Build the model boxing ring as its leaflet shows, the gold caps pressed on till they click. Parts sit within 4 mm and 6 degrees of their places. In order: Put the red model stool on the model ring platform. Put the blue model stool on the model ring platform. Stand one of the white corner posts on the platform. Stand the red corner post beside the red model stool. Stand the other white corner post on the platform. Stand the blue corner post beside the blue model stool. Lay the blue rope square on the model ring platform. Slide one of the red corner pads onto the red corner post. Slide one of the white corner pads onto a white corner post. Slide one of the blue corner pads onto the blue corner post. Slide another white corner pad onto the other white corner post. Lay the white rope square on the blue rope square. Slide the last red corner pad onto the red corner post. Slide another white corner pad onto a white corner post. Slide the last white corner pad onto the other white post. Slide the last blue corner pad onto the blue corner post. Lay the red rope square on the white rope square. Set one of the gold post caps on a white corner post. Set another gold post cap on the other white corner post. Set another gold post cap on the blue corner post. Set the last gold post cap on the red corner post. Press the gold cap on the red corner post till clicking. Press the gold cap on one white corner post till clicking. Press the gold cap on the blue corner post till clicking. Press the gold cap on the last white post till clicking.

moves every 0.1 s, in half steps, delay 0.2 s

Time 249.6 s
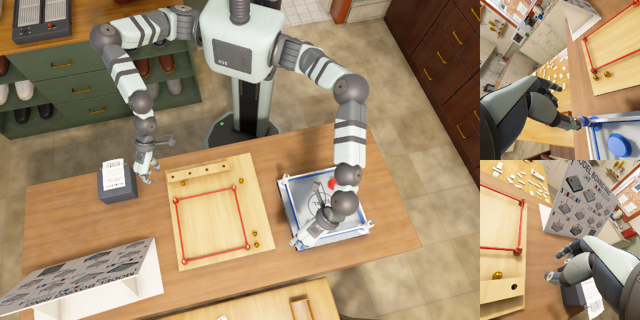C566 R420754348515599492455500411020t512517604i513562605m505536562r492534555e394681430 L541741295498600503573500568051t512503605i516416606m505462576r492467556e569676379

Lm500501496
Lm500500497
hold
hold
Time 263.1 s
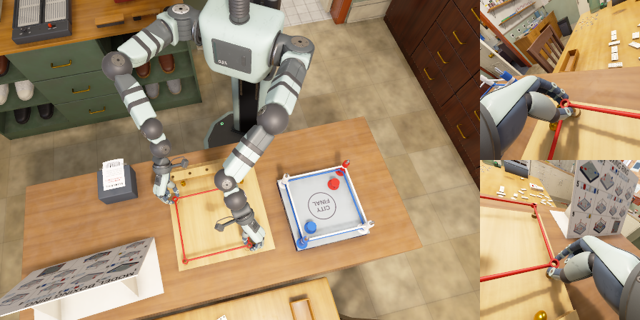C566 R436773333538590477448500415007t513526604i513554605m506537561r492534554e398699420 L502772293482594471415500552015t512476605i520449606m505448606r492466555e519697371

R501486504r500500498 L501484504t501493498i500503499r500500497
R500470502m500500497r500500498 L503470504
R500454502t501505499i501494499r500500498 L503456504t500495499r500500498
R500444502t500502500i500497500m500500497r500500498 L503446504r500500498
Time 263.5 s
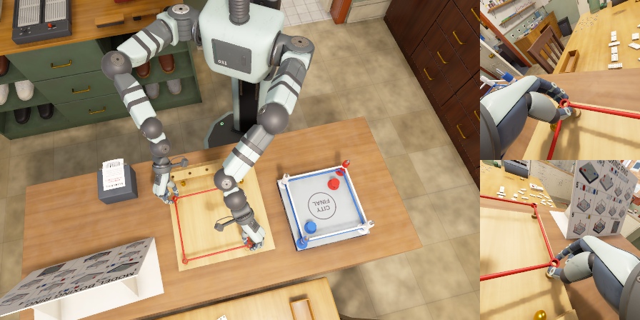C566 R436771333538590477448500415006t513527604i513554605m506537558r492534552e398698420 L502771293482594471415500552013t513474604i520449605m505448605r492466553e519697371

R500440502m500500499r500501499 L503440504
R501442504 L501440504
R501440504t501504499i501496499m500500501 L501440504m500502500r500499499
R500440502 L501440504
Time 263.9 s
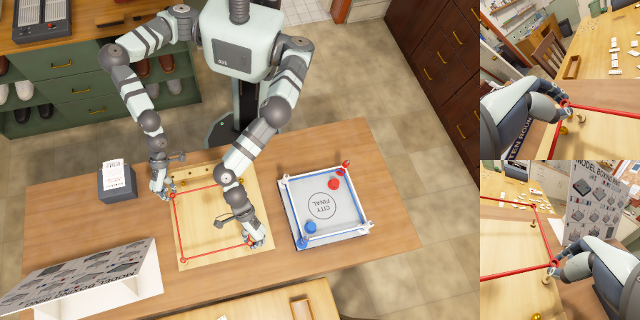C566 R436758333537590477448500415007t513526604i513554605m506537555r492535550e398690422 L502758293482594471415500552013t513475604i520449605m505448605r492466551e520688372

R500440502 L501440504
R502440502e507478505 L504440501
R508436499e511478502 L510438500
R520442496 L522442498
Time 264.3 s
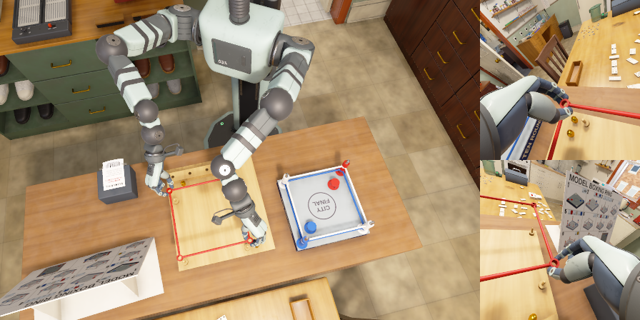C566 R436746333537590477448500415007t513526604i513554605m506537556r492535550e399684424 L502746293482594471415500552013t513474604i520449605m505448605r492465550e520682374

R539450491 L539448493
R554470486 L555468488
R562492482500498500500 L562492484
R558516485 L559516487
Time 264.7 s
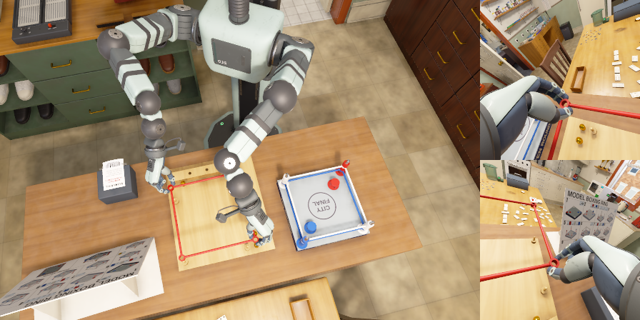C566 R441737332538590477448500415007t513526604i513554605m506537556r492535550e402680423 L507736291482594471415500552013t513474604i520449605m505448605r492465550e523678376

R546534487500500498500 L545534489
R529538494t500505499i500495499m500500501r500500501 L530538496500498498500
R512532500 L513530502
R503518504 L503516504
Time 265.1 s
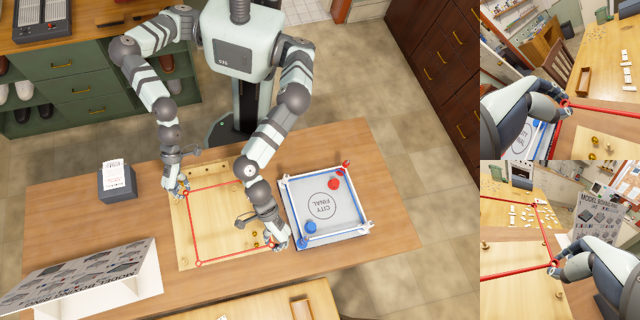C566 R452741328538590478448501415007t513526604i513554605m506537556r492535550e411680418 L518740288482594471415499552013t513474604i520449605m505448605r492465550e531678374

hold
Rt500506499m500500499r500500499
hold
hold
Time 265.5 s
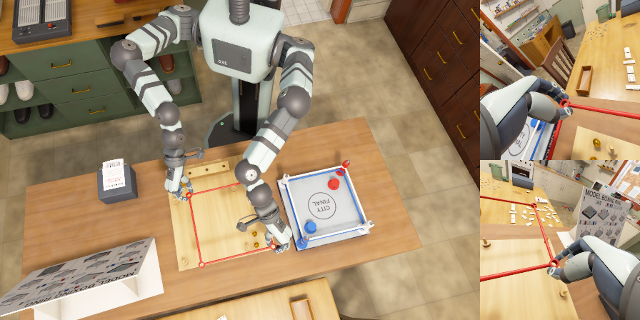C566 R453744328538590478448501415007t513526604i513554605m506537557r492535551e411683416 L519744288483594471414500552013t513474604i520449605m505448605r492465550e532680373

B499502500
Rt501504499 B494508500
Ri501496499m500500501 B488517499
Rr500500501 B481527499
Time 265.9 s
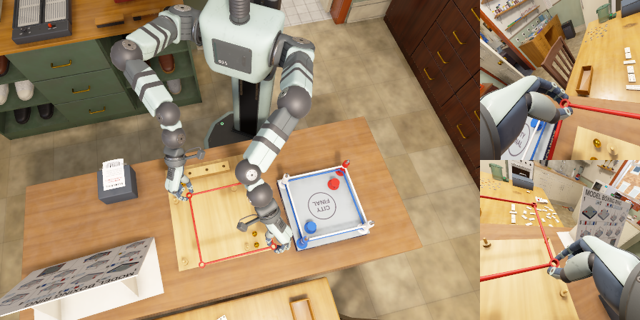C566 R453744328538590478448501415006t512526605i513554605m506537556r492535550e412683416 L520744287483594471414500551013t513474604i520449605m505448605r492465550e532680373

B476536499
B471543500
B467548499
B464553499
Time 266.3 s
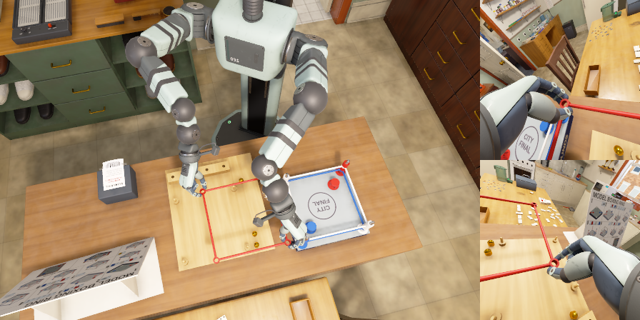C566 R467744332538589477448501415007t513526605i513554605m506537557r492535551e423683420 L533743291483594471414500552013t513474604i520449605m505448605r492465550e544679376

B462556498
B461557499
B461556499
B463554499
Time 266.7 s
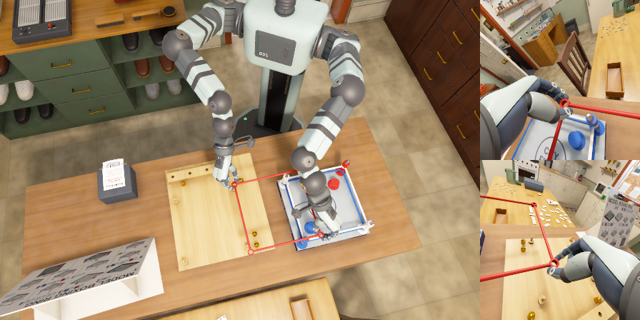C566 R497744339538590477448501415007t513526605i513554605m506537557r492535551e456683428 L563744298483594471415500552013t513474604i520449605m505448605r492465550e576680383

B465551499
B468546499
B473540499
Ri500495499 L495498505 B478533499
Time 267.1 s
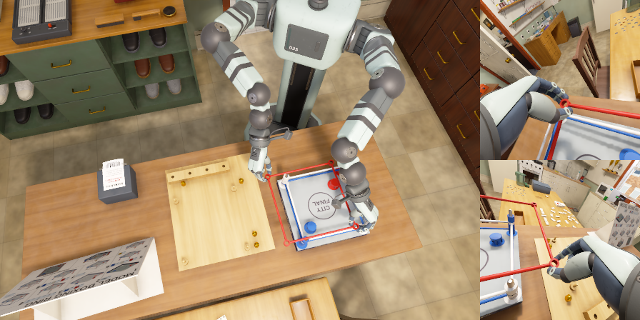C566 R520744345538590477447501415007t513526605i513554605m506537557r492535551e476683432 L586744303482594471415500552013t513474604i520449605m505448605r492465550e595680388

B484524499
Rt500505499r500500499 B490514500
Lt501494498m500503498r499499499 B496506500
Ri501494498m499500499
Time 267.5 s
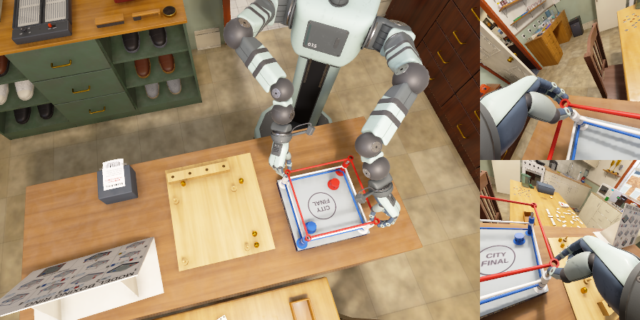C566 R535744348538590477447501415007t513526605i513554605m506537557r492535551e492683436 L601744307482594471415500553013t513474604i520449605m505448605r492465550e612680391

Rt501506498
hold
hold
Rt501504499i501496499
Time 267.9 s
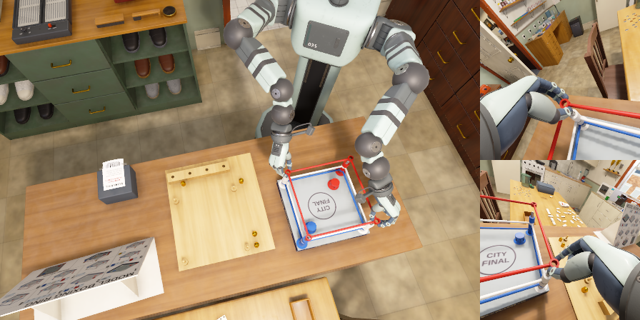C566 R534745348538590477447501415006t512526605i513553605m505537556r492535550e494683437 L600744307483594471415500553013t513474604i520449605m505448605r491464549e613680392

Rm500500501
Rr500500501
Ri500496499
R498500502
